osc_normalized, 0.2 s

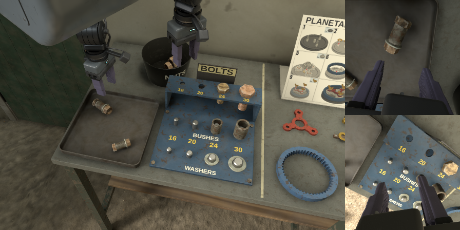R 317 -6 263, 0 0 -100, 97 -25 0, 46. L 162 199 121, 0 -4 -100, 95 33 -1, 53. Base. Camera -185 -409 804, 46 42 -78, 67 -74 1

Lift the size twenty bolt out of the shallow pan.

[0.000, 0.000, 0.000, 0.000, 0.000, 0.000, 0.03, -0.100, 0.007, -0.128, -0.003, -0.020, -0.287, -0.14, 0.000, 0.000, 0.000]
